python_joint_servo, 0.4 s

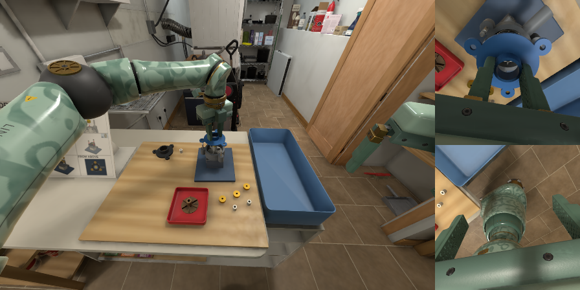R joints 138 62 -100 122 -106 124 -143, 382 -267 285, 0 0 -100, -32 -95 0, 110. L joints 115 14 -105 66 -105 104 60, 595 93 175, 0 1 -100, 68 -73 -1, 32. Torso joints 270. Camera 178 14 493, 75 12 -65, 16 -99 0
right.servo_j([2.404, 1.077, -1.744, 2.137, -1.847, 2.170, -2.497])
right.gripper.move(0.110)
left.servo_j([2.005, 0.248, -1.837, 1.155, -1.839, 1.809, 1.045])
left.gripper.move(0.032)
torso.move(0.270)

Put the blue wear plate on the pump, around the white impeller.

left.servo_j([1.985, 0.249, -1.837, 1.161, -1.845, 1.788, 1.059])
left.gripper.move(0.029)
